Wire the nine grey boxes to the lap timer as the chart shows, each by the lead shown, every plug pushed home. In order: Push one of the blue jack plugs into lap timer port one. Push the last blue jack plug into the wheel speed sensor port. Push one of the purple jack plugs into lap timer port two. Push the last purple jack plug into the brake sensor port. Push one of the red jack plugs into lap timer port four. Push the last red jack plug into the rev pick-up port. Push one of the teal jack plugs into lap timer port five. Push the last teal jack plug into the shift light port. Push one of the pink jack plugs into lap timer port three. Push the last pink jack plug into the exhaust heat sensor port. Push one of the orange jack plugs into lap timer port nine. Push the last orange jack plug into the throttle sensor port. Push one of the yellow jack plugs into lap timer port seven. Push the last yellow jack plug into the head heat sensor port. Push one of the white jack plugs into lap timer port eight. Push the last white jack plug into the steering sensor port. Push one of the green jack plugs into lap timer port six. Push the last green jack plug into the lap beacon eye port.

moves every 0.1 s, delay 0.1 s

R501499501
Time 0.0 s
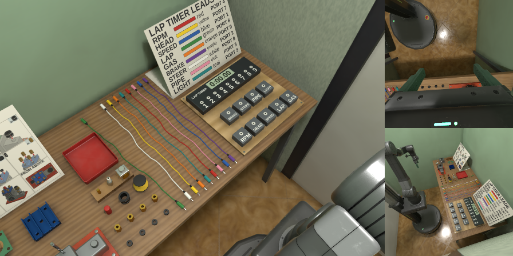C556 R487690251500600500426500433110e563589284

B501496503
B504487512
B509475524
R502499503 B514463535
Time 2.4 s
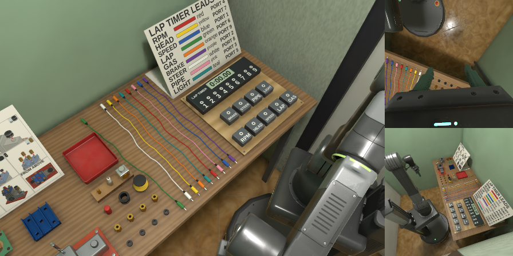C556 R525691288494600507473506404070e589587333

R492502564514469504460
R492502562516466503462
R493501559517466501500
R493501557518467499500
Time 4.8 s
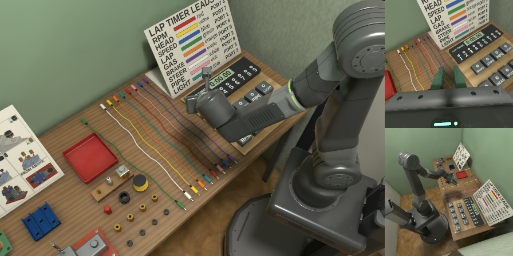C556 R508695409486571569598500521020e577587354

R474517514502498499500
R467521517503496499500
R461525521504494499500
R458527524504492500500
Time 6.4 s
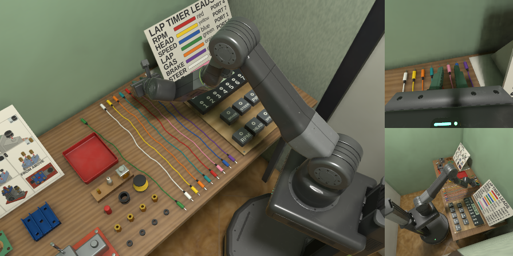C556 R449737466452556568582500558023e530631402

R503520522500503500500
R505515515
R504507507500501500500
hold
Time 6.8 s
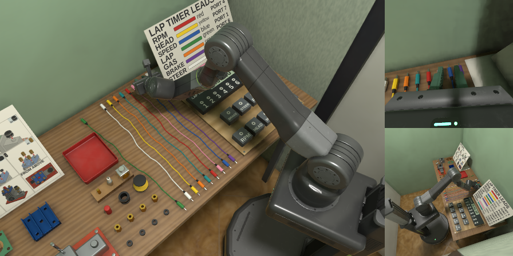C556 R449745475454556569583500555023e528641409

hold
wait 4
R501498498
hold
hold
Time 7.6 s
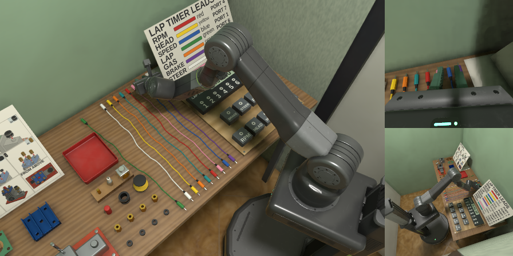C556 R450745476455556569584500555023e528641409

hold
R499507502500499500500
R498515504
R498518505500499500500
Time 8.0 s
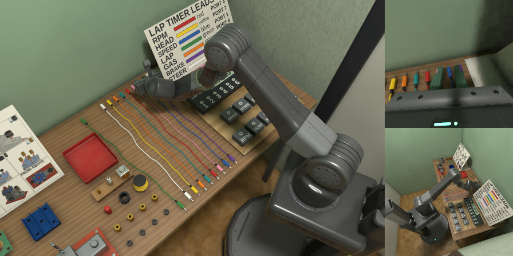C556 R449748476454556569583500556023e528642410

R498514504
R499511502
R499506501
R500503500
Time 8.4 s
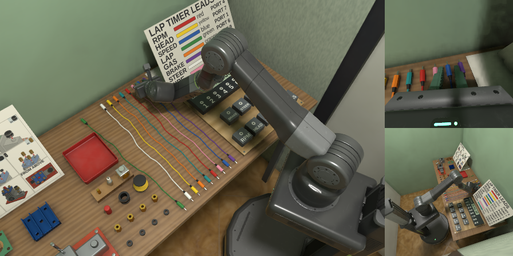C556 R448754478454556569583500556023e526648413

hold
hold
hold
R500499499500500500477
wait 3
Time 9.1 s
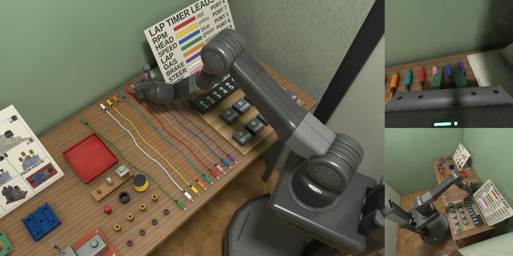C556 R448755478454556569583500556023e526649413

hold
hold
hold
hold
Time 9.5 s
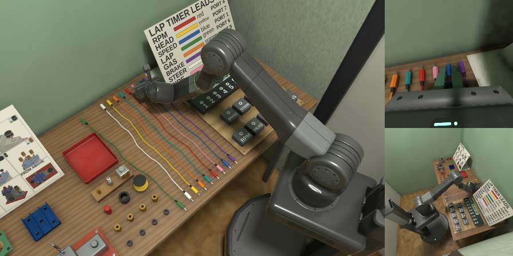C556 R448755478454556569583500556011e526649413

R500488496500499501500
R499476491500500502500
R498463486499504503500
R497454483498508505500
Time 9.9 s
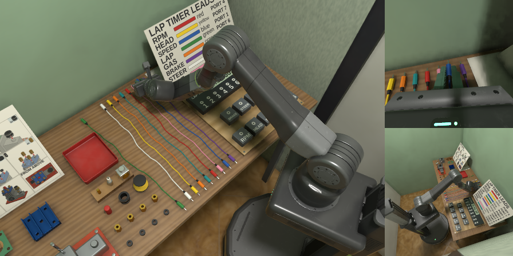C556 R448748476453555569583502556011e527645411

R498449482496512506500
R500450482495515507500
R505454482493516507500
R510458483491516506500
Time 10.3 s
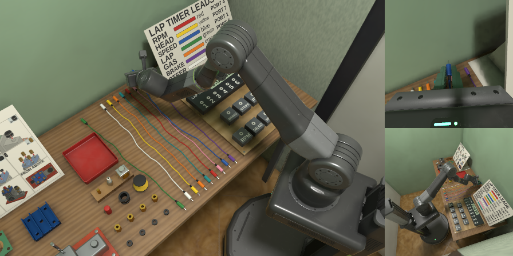C556 R447726468461556573591514539011e528631398

R517462485489516506500
R522467486487516506500
R528473488485516506500
R532478490483516506500
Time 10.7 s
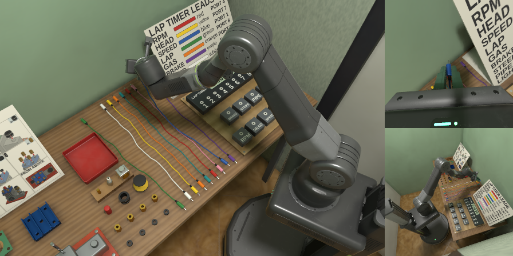C556 R455710461471566570595528513011e533618386

R535483491481516506500
R537487492479516507500
R538491493477515508500
R539493494476515509500
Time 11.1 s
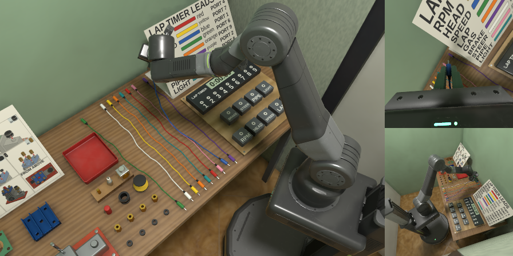C556 R470703458478582553591537480011e544607381

R541495494475515511500
R542497493474514512500
R543501492474514513500
R543506491473515514500
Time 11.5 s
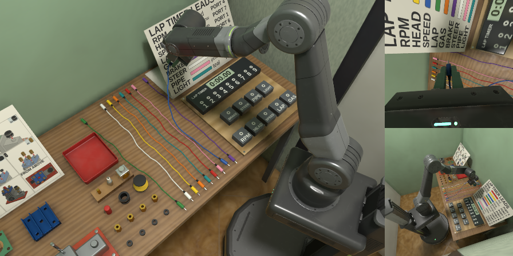C556 R488702455471592525576538447011e557600382

R543514490473516515500
R543523489472516516500
R539536488471517515500
R532546489473517512500
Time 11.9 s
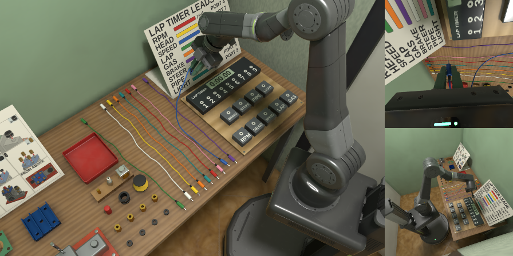C556 R506710450452588496552525418011e569597389

R521549492480512505500
R512545494487505499500
R506536495493501497500
R503525496496500497500
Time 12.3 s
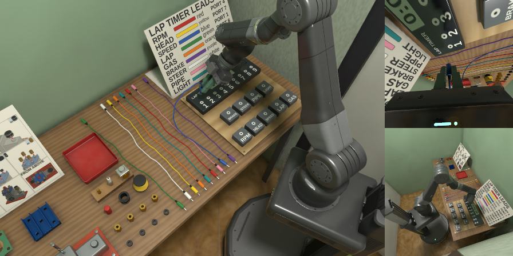C556 R514731447445581480538503407011e567606405

R502513497
hold
hold
hold
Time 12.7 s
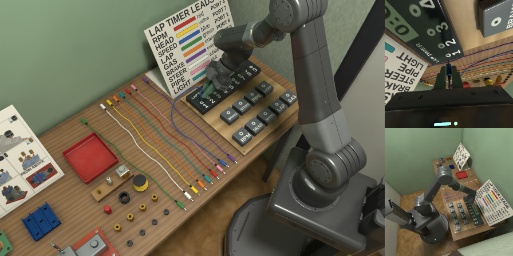C556 R514736446447582478538500407011e565610410

hold
R500500499
R501502499
R501504499
R501505499
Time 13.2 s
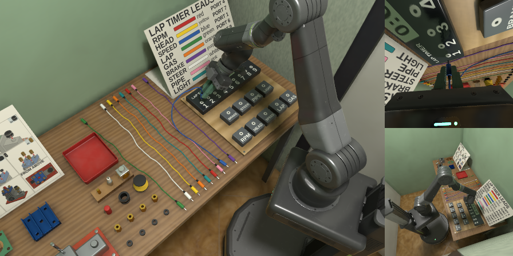C556 R514736447447582478538500407011e564610410

R501505499
R501504498
R501504498
R500504499
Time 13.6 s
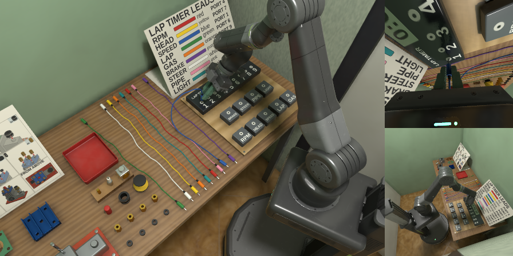C556 R515739447447582478538500407011e564612411

R500505499
R501505499
R501505499
R501506499
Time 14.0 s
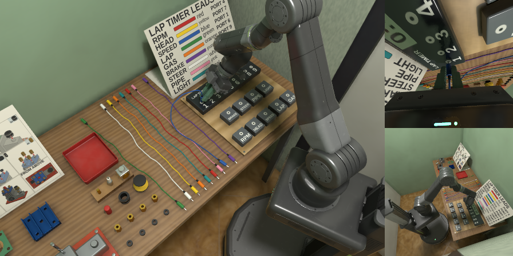C556 R514741446447582478538500407011e563613413

R501507499
R501508499
R500507499
R500505499
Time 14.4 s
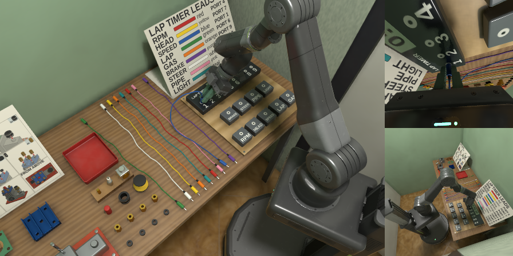C556 R515743446446582478538500407011e562614414

R500504499
R500502499
R501501499
hold
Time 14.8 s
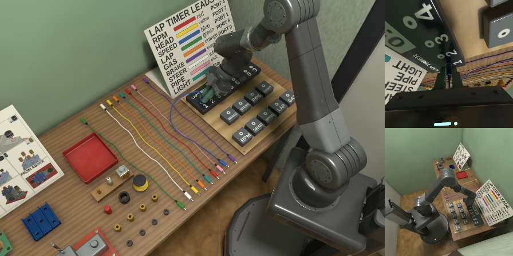C556 R514743446446582478538500407011e562614414

hold
R500499499500500500500
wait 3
R501499499500500500514
R501499499500500500509
hold
hold
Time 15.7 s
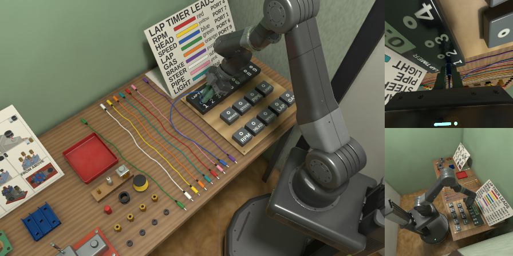C556 R514743446447582478538500408011e563614414

R501498499
R503495500501500498500
R507490502502500495500
R510483503503500493500
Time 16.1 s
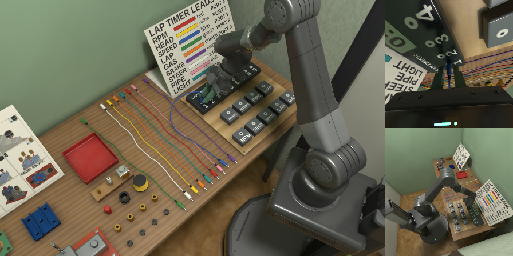C556 R515743447447582478538500407020e563613413

R511476503504500493500
R508467501505501498500
R506458498506501502500
R506449491505502503500
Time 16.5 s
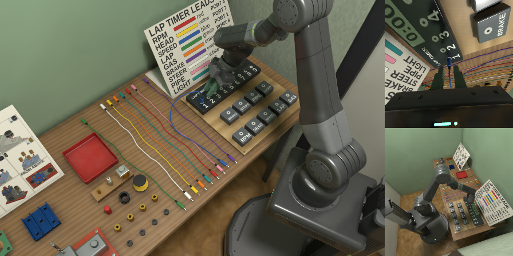C556 R519734448454587482538501407020e567606405

R507446480502504502500
R509458465493509497500
R509474454484514491500
R507488452480516486500
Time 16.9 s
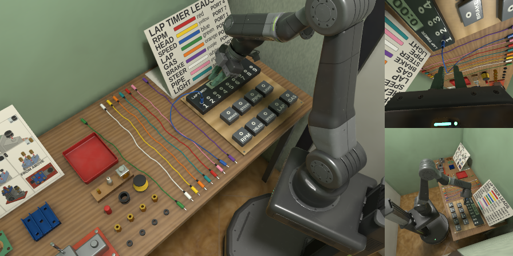C556 R523711440452587488530503405020e578593387

R507496454480517482500
R506500456481517480500
R506501458483516478500
R506502459486515476500
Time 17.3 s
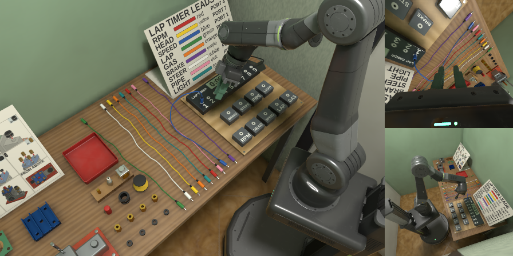C556 R525707422467591474505474403020e579590377

R506504459489515474500
R506508458492514471500
R506513459494513469500
R505521461497511466500
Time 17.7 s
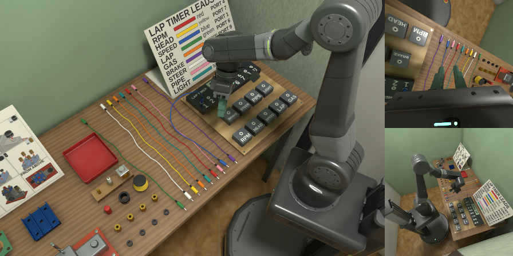C556 R528709401499592461465463414020e573591373

R505530465499509465500
R504542474501507467500
R503550483500504471500
R502550492498502479500
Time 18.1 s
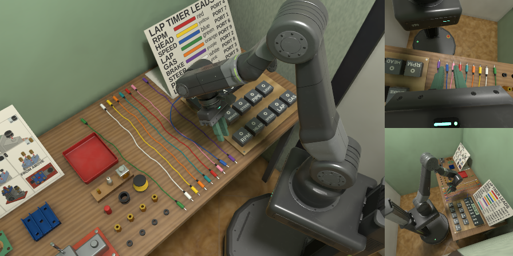C556 R531723387539581457439488421020e550601375

R501544497497501488500
R502534499497500493500
R502524500498500496500
R500512500
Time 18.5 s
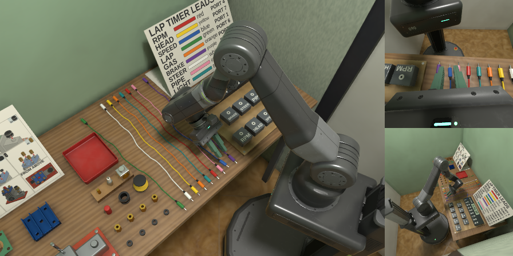C556 R531742384557568453437500423020e529620382

R500503500500500500500
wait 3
R501499499
R501499500
hold
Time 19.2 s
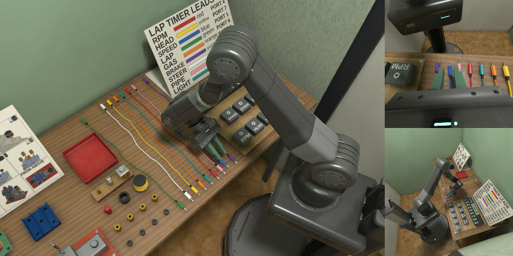C556 R531746384558567453437500423020e526623383

hold
R501501500500500500497
R503508498
R504515497500501500500
R504516496
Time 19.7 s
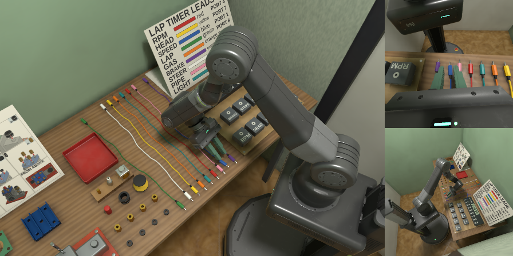C556 R531747384558567453437500423020e526624383

R504515496500501501500
R504511497
R503507498500500500500
R502503499
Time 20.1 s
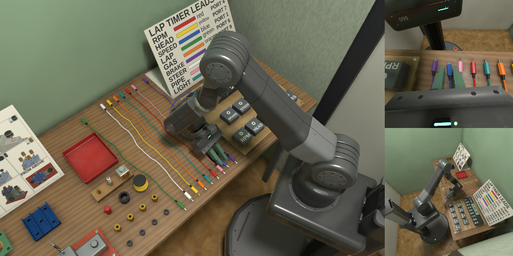C556 R532753383557567452435500424017e523628384

R501501500
hold
hold
R500500500500500500483
hold
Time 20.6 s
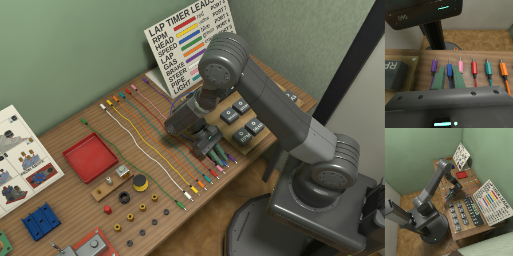C556 R533755383557566452436500424017e522629385

hold
hold
hold
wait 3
R501489500501500502500
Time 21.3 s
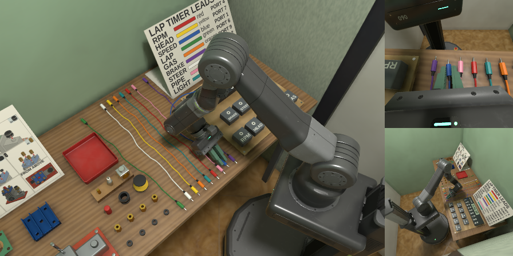C556 R533755383557566452436500424011e522630385

R501476500502500506500
R501462499500500512500
R502453500497501519500
R503449502495501527500
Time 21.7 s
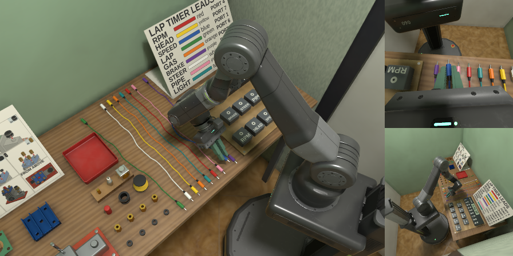C556 R533742383547574452436491424011e531618382

R505448504494500533500
R509452507496501536500
R513457511500502537500
R517463516505504536500
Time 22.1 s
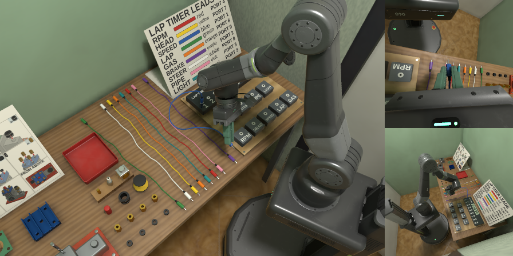C556 R536721386504584446449456426011e562596377

R521469520509506534500
R525475524514508532500
R528480527518510529500
R530486528521512524500
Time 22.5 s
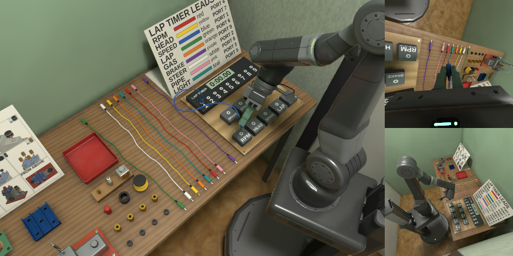C556 R546707395455581463468447422011e592586366

R530491528524512519500
R530493529527512513500
R530494530528512509500
R531497531527512504500
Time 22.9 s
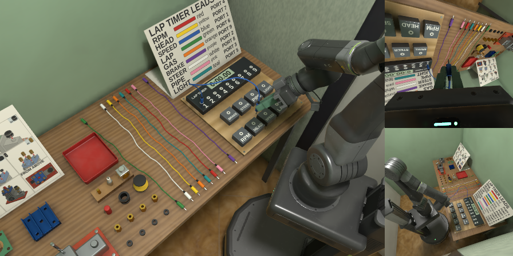C556 R559703409430572504464470412011e603584353

R532501533526511499500
R532510535522509495500
R529522534517508492500
R520539529509503491500
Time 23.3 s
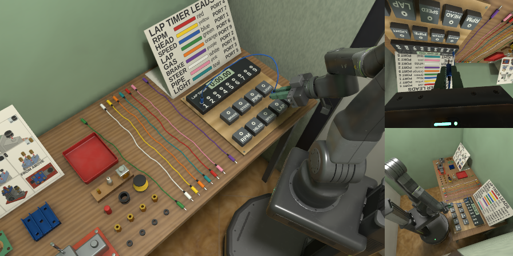C556 R574706423435565540450503413011e604584354

R511552522501499491500
R503553515494497494500
R497547506491497498500
R496536502492498500500
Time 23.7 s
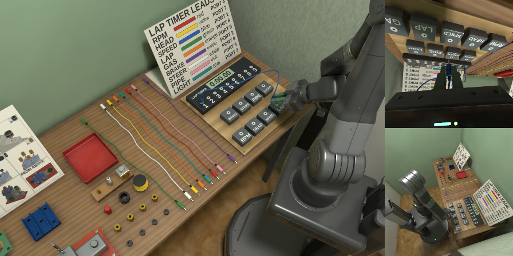C556 R578727432442572538452507413011e608591388

R497525501493498500500
R498513499
hold
hold
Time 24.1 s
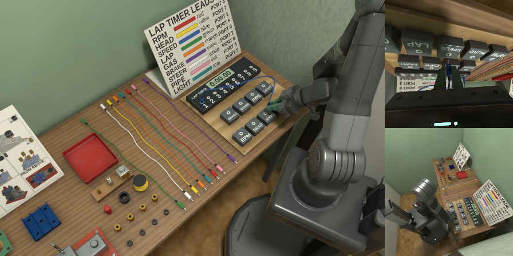C556 R577736433441574531454500411011e609599405

hold
hold
hold
hold
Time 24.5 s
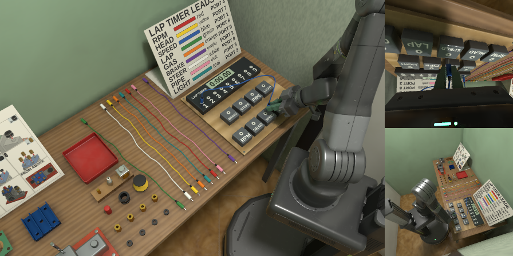C556 R577736433441574531454500411011e609599405

R499500499
hold
R499499499
hold
hold
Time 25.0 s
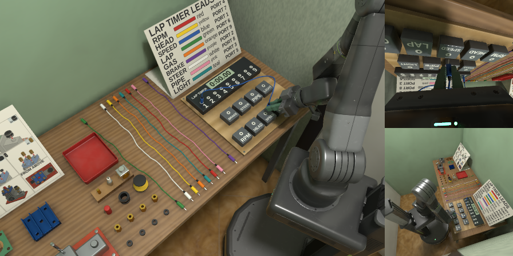C556 R577736433441574531454500411011e609599405

R499501499
R499503499
R500505499
R500506499
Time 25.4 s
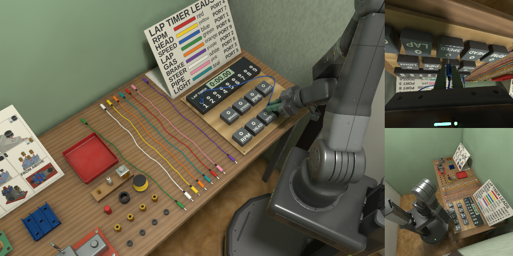C556 R576737433441574531454500411011e609599406

R499505499
R499505499
R500505499
R500505499
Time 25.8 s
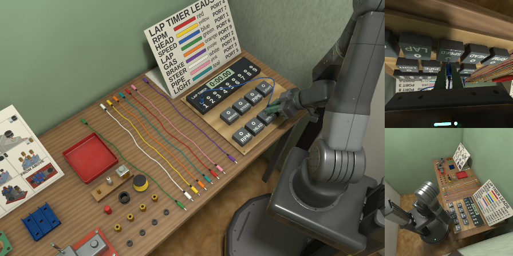C556 R576740433441574531454500411011e610601410

R500505499
R500506499
R500506499
R500506498
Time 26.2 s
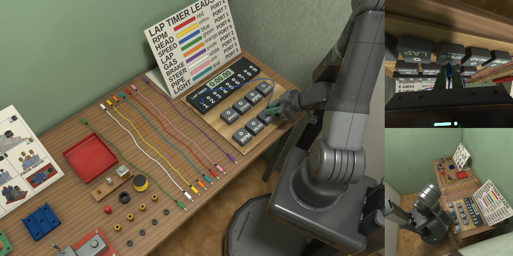C556 R576742433440574531454500411011e611604413

R500507499
R500508499
R500506499
R499500499500500500500
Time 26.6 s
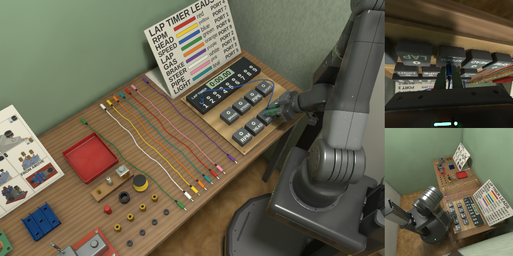C556 R576743433440573532454500411011e612606416

hold
hold
hold
hold
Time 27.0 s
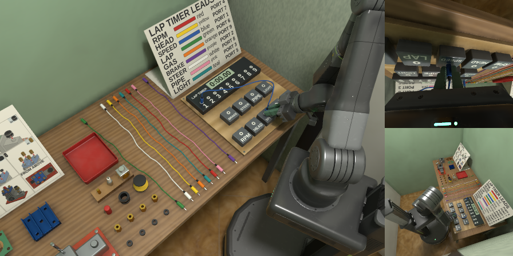C556 R576743433440573532454500411011e612606416

hold
R500500499500500500517
hold
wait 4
R500498499499500499500
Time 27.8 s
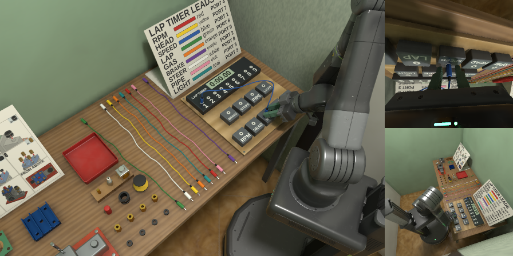C556 R576744433440573532454500411028e612606416

R503494497499500497500
R507489495498500496500
R511483493497500494500
R512477493499500493500
